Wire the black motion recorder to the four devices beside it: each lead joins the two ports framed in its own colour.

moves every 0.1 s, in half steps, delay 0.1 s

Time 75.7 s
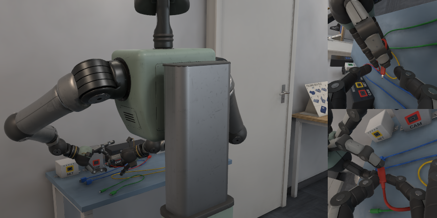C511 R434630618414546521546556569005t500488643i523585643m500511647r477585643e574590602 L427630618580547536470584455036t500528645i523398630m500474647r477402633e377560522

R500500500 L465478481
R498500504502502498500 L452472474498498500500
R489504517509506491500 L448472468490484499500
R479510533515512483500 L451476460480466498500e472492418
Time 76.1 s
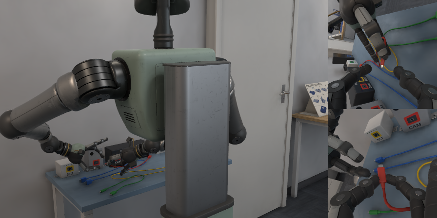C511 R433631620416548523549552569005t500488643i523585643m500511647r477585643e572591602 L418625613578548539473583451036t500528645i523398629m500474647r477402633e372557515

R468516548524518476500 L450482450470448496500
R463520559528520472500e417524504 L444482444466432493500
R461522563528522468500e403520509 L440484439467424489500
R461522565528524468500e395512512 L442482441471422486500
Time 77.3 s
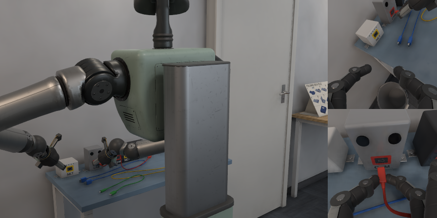C511 R415641650452559565580500560005t500488643i523585643m500511647r477585643e531594606 L381615579495558581589539478036t500528645i523398629m500474647r477402633e373541452

L489496487504480494500
R502500498 L498498496
hold
hold
hold
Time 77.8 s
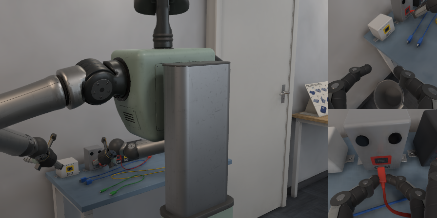C511 R415642650452559565580500560005t500488643i523585643m500511647r477585643e531594605 L379615578489557581592537486036t500528645i523398629m500474647r477402633e374541451

hold
L504498500
R504496502 L504498502
hold
L504498500
hold
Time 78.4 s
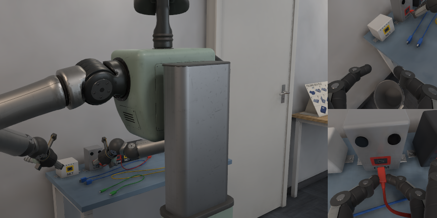C511 R415641651452559565580500560005t500488643i523585643m500511647r477585643e531594606 L379615578489557581592537486036t500528645i523398629m500474647r477402633e374541451

hold
R500500500502504500500
R498500500502510500500
R496498500502512498500
R496496502502510498500
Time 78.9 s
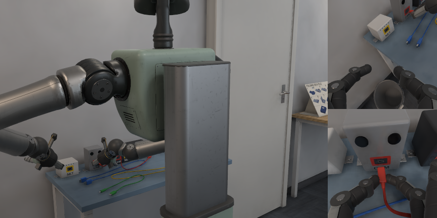C511 R415642651455559567583499556005t500488643i523585643m500511647r477585643e527594605 L379615578489557581592537486036t500528645i523398629m500474647r477402633e374541451

R498498504
R497498508
R497498508
R498498506
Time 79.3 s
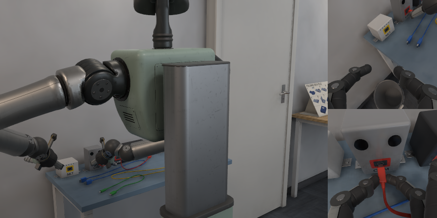C511 R414642652457558569584498553005t500488643i523585643m500511647r477585643e524593605 L379615578489557581592537486036t500528645i523398629m500474647r477402633e374541451

R500498504
hold
hold
hold
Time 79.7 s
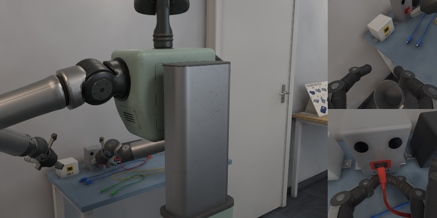C511 R413642652458558569584498553005t500488643i523585643m500511647r477585643e524593604 L379615578489557581592537486036t500528645i523398629m500474647r477402633e374541451

R498498506
R497498508
R495496510
R493496514
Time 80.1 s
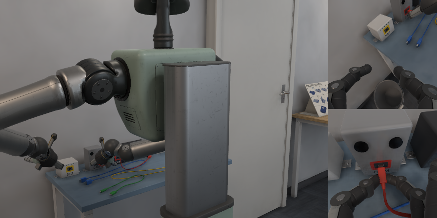C511 R413642652458559569584498553005t500488643i523585643m500511647r477585643e524593604 L379615578489557581592537486036t500528645i523398629m500474647r477402633e374541451

R493496516
R491496517
R491494519
R490494521
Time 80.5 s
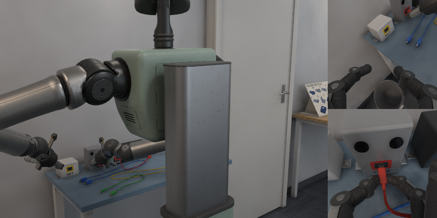C511 R413642653458559569585498553005t500489642i523585643m500511647r477585643e523593604 L379615578489557581592537486036t500528645i523398629m500474647r477402633e374541451

R493498512
hold
hold
hold
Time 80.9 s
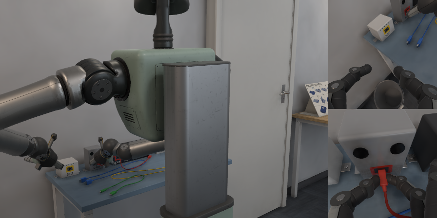C511 R412642654458559569585498553005t500489642i523585643m500512647r477585643e522593604 L379615578489557581592537486036t500528645i523398629m500474647r477402633e374541451

R500494504
R502494500
R504496498
R506496496e504498506
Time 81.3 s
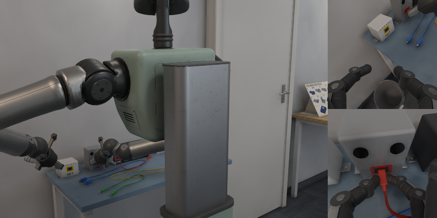C511 R412642654458558569585498553005t500489642i523585643m500511647r477585643e523593604 L379615578489557581592537486036t500528645i523398629m500474647r477402633e374541451

hold
R506496496
hold
hold
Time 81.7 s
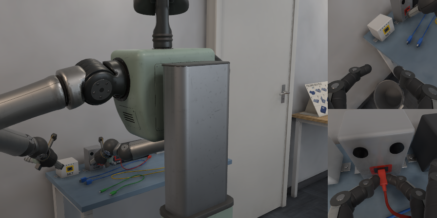C511 R412642654458558569585498553005t500489642i523585643m500511647r477585643e523593605 L379615578489557581592537486036t500528645i523398629m500474647r477402633e374541451

R504498496t500531480i500503498m500451458r500503498
R502498498t500516492i500511493m500469480r500511493
Rt500497500i500516488m500496496r500516488
Rt500490503m500508500
R511494489t500490503i500509493m500509500r500509493
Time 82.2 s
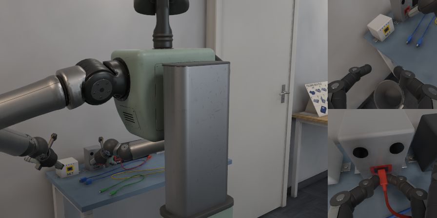C511 R412642654458558569585498553008t500486643i523593637m500513646r477593637e523593605 L379615578489557581592537486036t500528645i523398629m500474647r477402633e374541451

R520490477t500491502m500509500
R531484462t500496501i500504497m500504500r500504497
R540478449t500499500i500504496m500501500r500504496e527500510
R546478443m500499500e525496516
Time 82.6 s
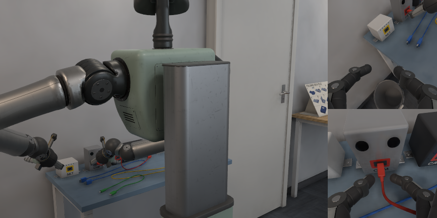C511 R416639648457558569584498554025t500478645i523600632m500521646r477599632e528593606 L379615578489557581592537486036t500528645i523398629m500474647r477402633e374541451

R546478445e519494515
R543484465500504500500r500502498
R543488491500510498500i500501499m500499500
R550494528498518498500
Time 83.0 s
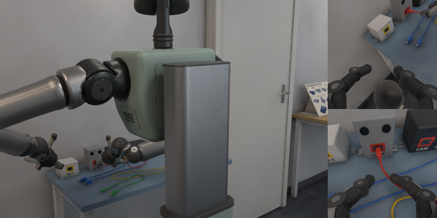C511 R426635639459558570585498552024t500478645i523602629m500520646r477602630e532592609 L379615578489557581592537486036t500528645i523398629m500474647r477402633e374541451

R562498559498524498500e513490517
R573502576498530496500e514488521
R574502580498530496500e512488521
R572502580498530494500e513488517
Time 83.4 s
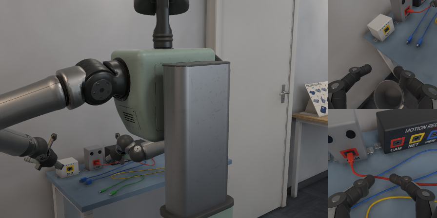C511 R439636652473560575593497536024t500478645i523602629m500519646r477602629e536590613 L379615578489557581592537486036t500528645i523398629m500474647r477402633e374541451

R572500580498532496500e511488515
R574500582498532496500e511490513
R574502580496532496500e511494511
R574502582496532496500e509494509
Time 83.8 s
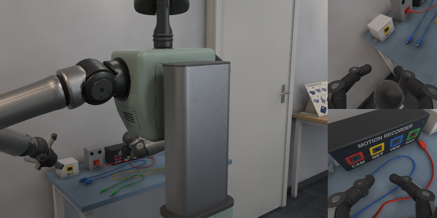C511 R455636669493562578599494513024t500478645i523602629m500519646r477602629e539588616 L379615578489557581592537486036t500528645i523398629m500474647r477402633e374541451

R572502580498530496500
R570504578498528496500
R559508569498526496500
R536520555498518496500
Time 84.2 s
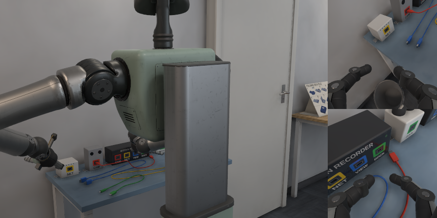C511 R471637687512564576599491491024t500478645i523602629m500519646r477602629e539588616 L379615578489557581592537486036t500528645i523398629m500474647r477402633e374541451

R511532535500508498500
R500532520500504500500
R495520510
R498508502
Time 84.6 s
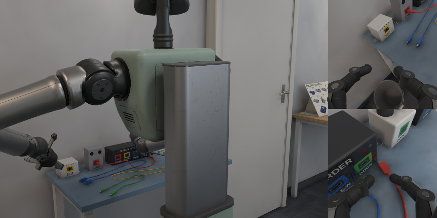C511 R473644694519564574598490484024t500478645i523602629m500519646r477602629e535590612 L379615578489557581592537486036t500528645i523398629m500474647r477402633e374541451

R502502500
hold
hold
R504500498496496502500t500502500m500499500
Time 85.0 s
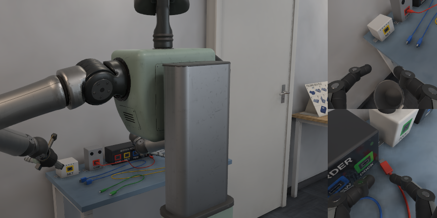C511 R473644694518564575598490485024t500478645i523602629m500519646r477602629e535590612 L379615578489557581592537486036t500528645i523398629m500474647r477402633e374541451

R508500501488492501500t500505500m500496500
R514498503478486500500t500510496i500498502m500486495r500498502
R517498507472480502500t500502500i500501500m500499500r500501500
R521498510468476504500t500501500m500500501
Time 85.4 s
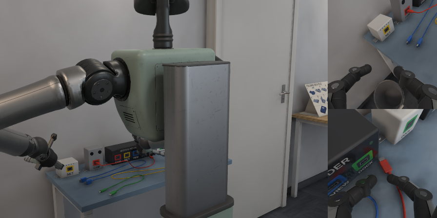C511 R475645695511574566599489496009t500484644i523602630m500511644r477602630e540593608 L379615578489557581592537486036t500528645i523398629m500474647r477402633e374541451

R521498508466476503500t500510497i500498502m500488496r500498502
R521498508468476502500t500500501i500499500m500501501r500499500
R519502507470478502500i500500499r500500499
R516508505478484502500i500501499r500501499
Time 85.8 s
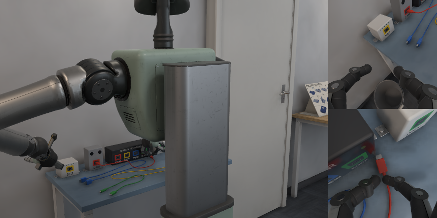C511 R479646696500588547598492516007t500486644i523601630m500511645r477601630e537598600 L379615578489557581592537486036t500528645i523398629m500474647r477402633e374541451

R508512503488492501500
R506512500
R502508500
R502504500500500500500
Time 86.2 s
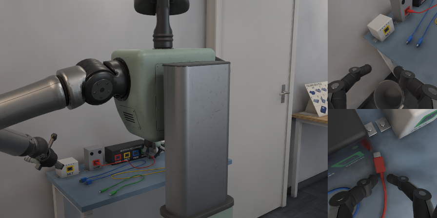C511 R480648696498591542598493520013t500484645i523602629m500515646r477602629e534598599 L379615578489557581592537486036t500528645i523398629m500474647r477402633e374541451

Rt500499500
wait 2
Rt500501500m500499500
Rt500504500m500496500
hold
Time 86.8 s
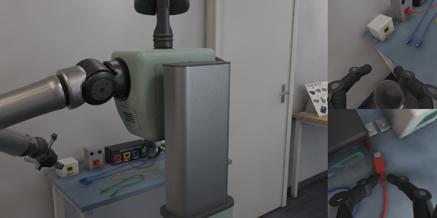C511 R479648696498591542598493520011t500485644i523602629m500514646r477602629e534598599 L379615578489557581592537486036t500528645i523398629m500474647r477402633e374541451

Rm500495500
Rt500504500m500495500
Rm500495500
Rt500504500m500495500
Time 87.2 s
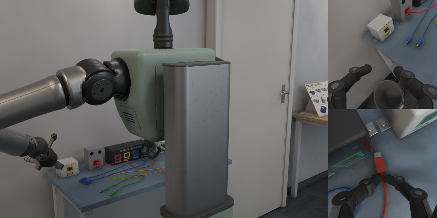C511 R479648696498591542598493520001t500489644i523602629m500508647r477602629e534598599 L379615578489557581592537486036t500528645i523398629m500474647r477402633e374541451

Rt500504501m500496500
hold
Rt500504501m500495500
Rt500501500m500497499
R504502500t500506497i500498502m500489495r500498502
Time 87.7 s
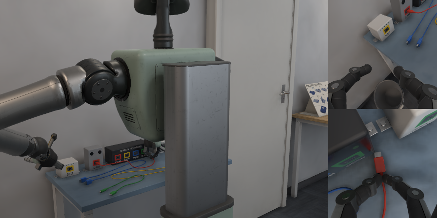C511 R479648696498591542598493520000t500492646i523602629m500506648r477602629e534598599 L379615578489557581592537486036t500528645i523398629m500474647r477402633e374541451

Rt500507497i500495504m500489495r500495504
Ri500494505r500494505
Ri500494505r500494505
R504500496500506500500i500495504r500495504
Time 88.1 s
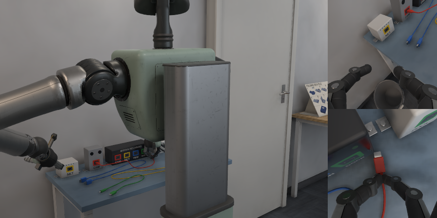C511 R480648696498591542598493520000t500493645i523598633m500504647r477598633e534598599 L379615578489557581592537486036t500528645i523398629m500474647r477402633e374541451

R505500492500512500500i500496503r500496503
R507500484498522500500t500507497m500489495
R510500479498532502500t500508497i500497502m500487494r500497502
R510500479498536502500t500508496i500496502m500486493r500496502
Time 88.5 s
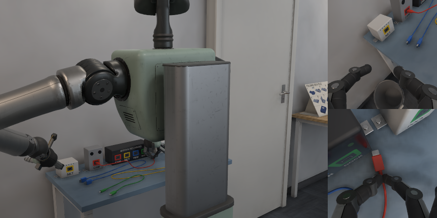C511 R480648694503591541599494508000t500493645i523593636m500505647r477593636e535598600 L379615578489557581592537486036t500528645i523398629m500474647r477402633e374541451

R510500479498538502500t500509496i500496503m500485493r500496503
R510500479496540500500t500510496i500495503m500483492r500495503
R511500481496540500500t500511495i500495503m500482491r500495503
R511500485496540500500m500481490
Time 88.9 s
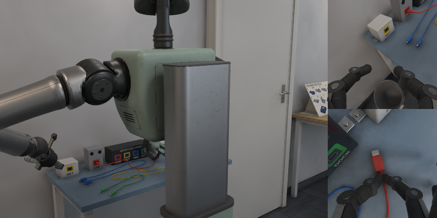C511 R482648689513592537598494480000t500493645i523588640m500505648r477588640e535596604 L379615578489557581592537486036t500528645i523398629m500474647r477402633e374541451

R511500487498540502500t500512494i500495503m500480489r500495503
R513500489498538502500t500513493i500495503m500479488r500495503
R513500491496538500500i500494503m500478488r500494503
R513500493496540500500
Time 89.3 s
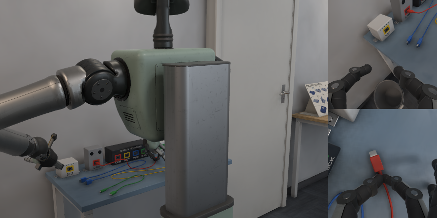C511 R485648687522593530588495452000t500494645i523583643m500505647r477583643e532593608 L379615578489557581592537486036t500528645i523398629m500474647r477402633e374541451

R512500495498538502500i500497501r500497501
R512498497498538502500t500512495i500498501m500480490r500498501e485488515
R512498497498534500500t500510496i500498501m500482491r500498501
R510498499498526500500t500507497i500498501m500488494r500498501
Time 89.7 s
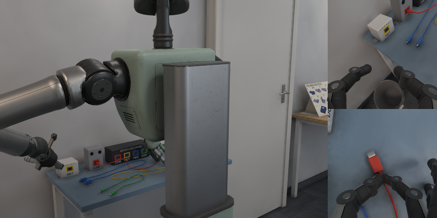C511 R487648685529594521571494429000t500493645i523579645m500505647r477579645e530590611 L379615578489557581592537486036t500528645i523398629m500474647r477402633e374541451

R506500500498516500500t500506498i500499500m500489495r500499500
R504500500498508500500t500506497i500501499r500501499
Rt500507497m500487494
Rt500509496i500501500m500485493r500501500
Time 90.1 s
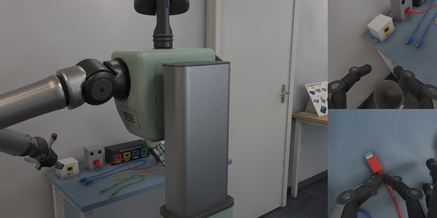C511 R488648685531594517563493422000t500493645i523578645m500506648r477578645e528589612 L379615578489557581592537486036t500528645i523398629m500474647r477402633e374541451

Rt500507497m500487494
Rt500509496m500484492
R504500496500508500500t500508497i500499501m500486494r500499501
R506500494500516500500t500509496m500484492
R509500493500520500500t500508497i500499500m500486494r500499500
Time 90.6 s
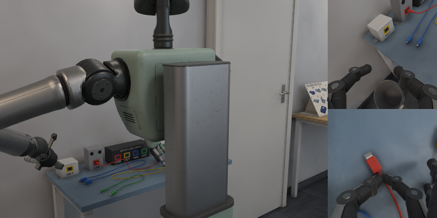C511 R488648685532594515558493419000t500493645i523579645m500505648r477579645e527589613 L379615578489557581592537486036t500528645i523398629m500474647r477402633e374541451

R509500493500522502500t500507497m500487494
R509500493500522500500i500500499r500500499
R508502495500518500500t500509496m500485493
R506502496500510500500t500510496i500501500m500483492r500501500
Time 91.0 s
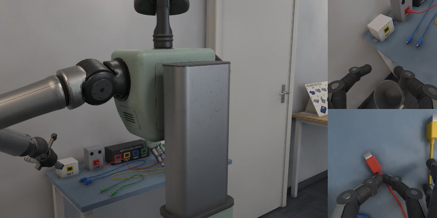C511 R489648684533594510545494411000t500493645i523578645m500505648r477578645e526588614 L379615578489557581592537486036t500528645i523398629m500474647r477402633e374541451

Rt500511495m500481490
Rt500512494m500480489
Rt500513493i500499500m500478488r500499500
hold
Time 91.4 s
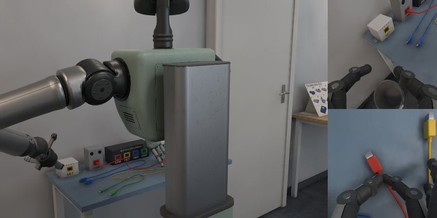C511 R489648683534594510544494410000t500494645i523578645m500505648r477578645e526587614 L379615578489557581592537486036t500528645i523398629m500474647r477402633e374541451

hold
Rt500513494
Rt500508496i500504498m500484491r500504498
Rt500494499i500514493m500501497r500514493
Rt500482500i500522486m500517499r500522486
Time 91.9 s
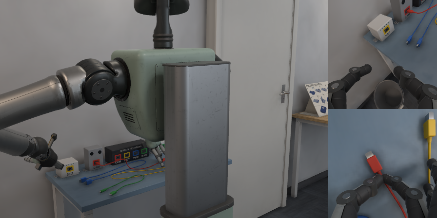C511 R489648683534594510544493410000t500493644i523582643m500506647r477582643e526587614 L379615578489557581592537486036t500528645i523398629m500474647r477402633e374541451

Rt500480501i500518489m500520500r500518489
Rt500481501i500513490r500513490
Rt500483501
Rt500486501
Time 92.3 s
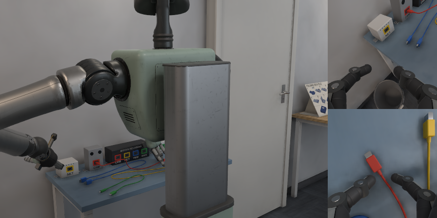C511 R489648683534594510544494410030t500476644i523600631m500524647r477600632e526587614 L379615578489557581592537486036t500528645i523398629m500474647r477402633e374541451

Rt500488501
Ri500502498r500502498
hold
Ri500502498
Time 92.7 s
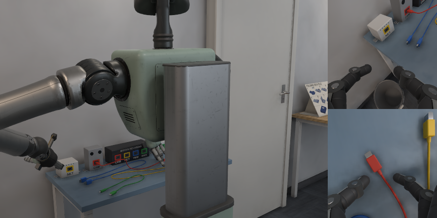C511 R489648683533594510544494410039t500469644i523597634m500526647r477597634e526587614 L379615578489557581592537486036t500528645i523398629m500474647r477402633e374541451

R504500500t500496501i500505496r500502498
R504484500
R504462500t500498501
R502448500t500504501
R502448498t500506500i500502498
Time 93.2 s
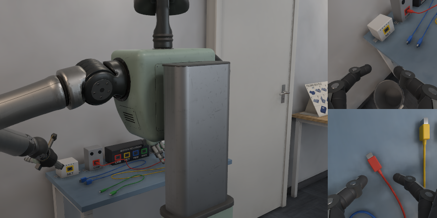C511 R490642683533594510544494410041t500466645i523601630m500526647r477596635e530586617 L379615578489557581592537486036t500528645i523398629m500474647r477402633e374541451

R510466505502496498500
R519488515504488496500
R532504528508476495500i500502498
R547506540513468493500i500503497
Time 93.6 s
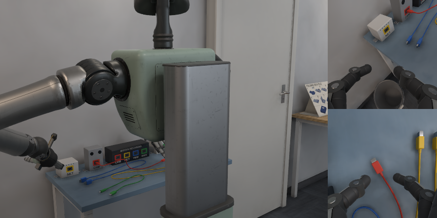C511 R493638687535592516552496415037t500471645i523600631m500526647r477596635e534585619 L379615578489557581592537486036t500528645i523398629m500474647r477402633e374541451

R551504544515462491500
R547502544515458489500
R541498541517458489500
R533494539517458491500
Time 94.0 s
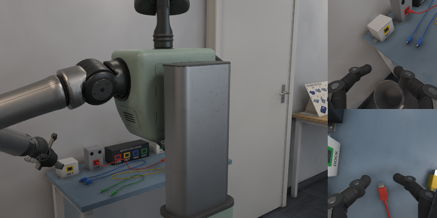C511 R503638697534587537575499434036t500471645i523601631m500526647r477596635e545588615 L379615578489557581592537486036t500528645i523398629m500474647r477402633e374541451

R526490534517458491500
R524486532517460491500
R518484527517460491500
R512482523515458489500e542512471
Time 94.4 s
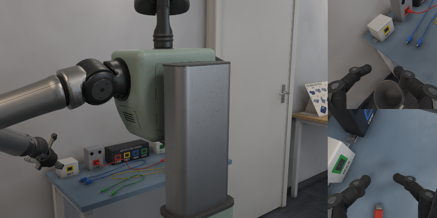C511 R507636705525579556591500460036t500472645i523601631m500526647r477596635e553592610 L379615578489557581592537486036t500528645i523398629m500474647r477402633e374541451

R505480516515458489500e542510471
R501478514515458491500e537512467
R495478508515458491500
R492476501515458491500
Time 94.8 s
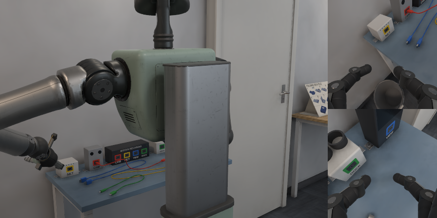C511 R507631708511571569599495490036t500472645i523601631m500526647r477596635e562594603 L379615578489557581592537486036t500528645i523398629m500474647r477402633e374541451

R488476495515456491500
R485476489515456491500
R481476483513456493500e532502468
R478474478513456493500
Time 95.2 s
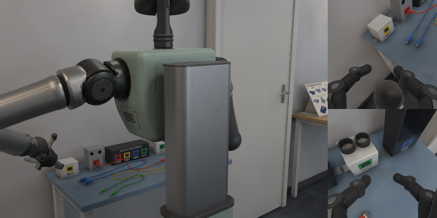C511 R503626707491563577597487522036t500472645i523601631m500526647r477596635e569595595 L379615578489557581592537486036t500528645i523398629m500474647r477402633e374541451

R476476472513458493500
R474478466511458493500
R471478458511456491500
R471478454511456493500e539486491
